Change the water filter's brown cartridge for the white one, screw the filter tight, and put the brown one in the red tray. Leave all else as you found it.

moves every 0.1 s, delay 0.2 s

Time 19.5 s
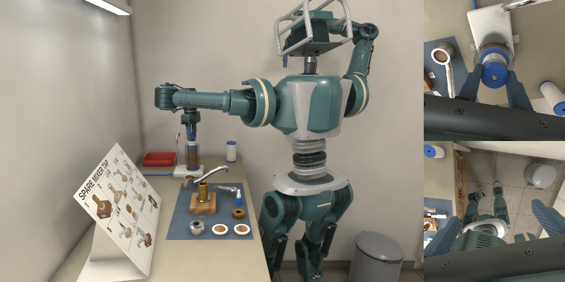C517 R602511587500600500595500531110e672477566 L473593565500600501524499597037e458532491

L499500499498446500500
L500500499498446500500
L500500499498446500500
L500500499498446500500e500497502
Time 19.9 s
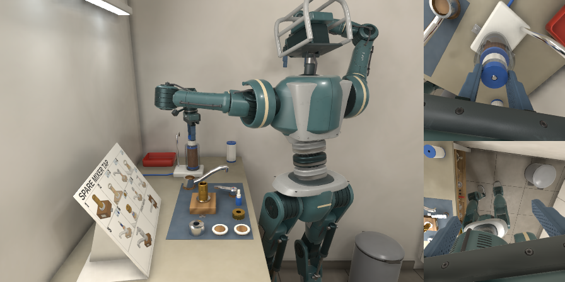C517 R602511587500600500595500531110e672478566 L473593565500600501444499583037e458532491

L500500499498445500500
L500500499498446500500
L500500498499445500500
L500500498499446500500e500498499
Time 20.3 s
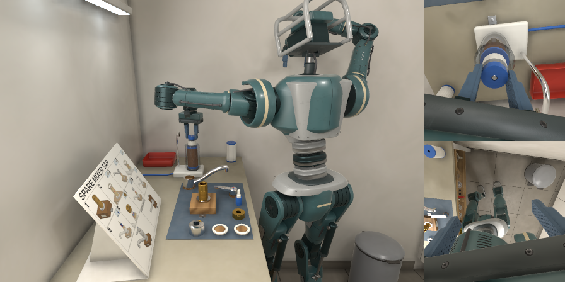C517 R602511587500600500595500531110e672478566 L473593565500600501401499515037e458531492

L500500498499445500500
L500500499499445500500
L500500499499445500500
L500500499499446500500e500498500
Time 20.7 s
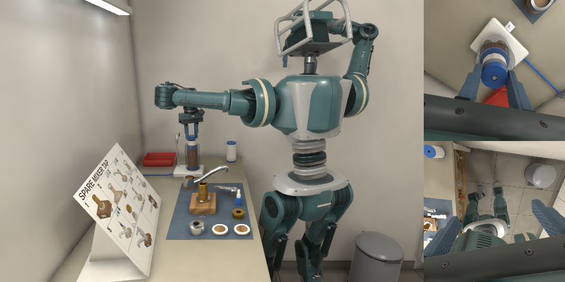C517 R602511587500600500595500531110e672477566 L473593565500600501423500436037e458531492

L501500499499445500500
L501500499499446500500
L501500499499446500500e500498500
L501500499499445500500
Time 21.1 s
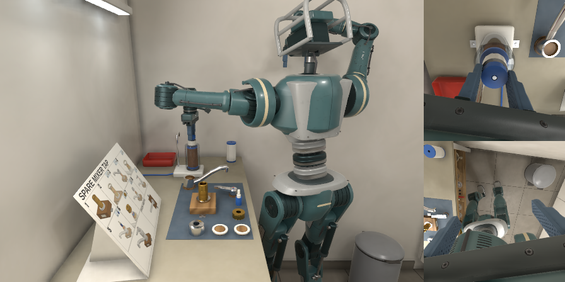C517 R602511587500600500595500531110e672477566 L473593565500600501495501400037e458531491

L501500499499446499500
L501500499499445499500e501497503
L501500499498450500500
L501500499499469499500
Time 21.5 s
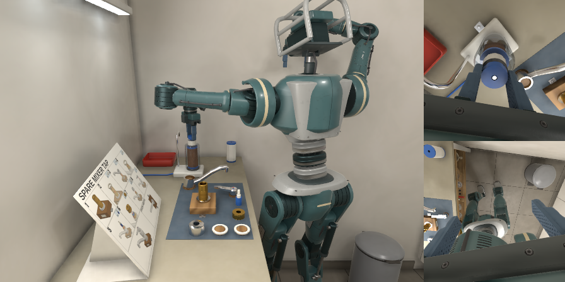C517 R602511587500600500595500531110e672478566 L473593565500600501571501429037e458530491

L500500499499489499500
hold
hold
L500500500499523499510
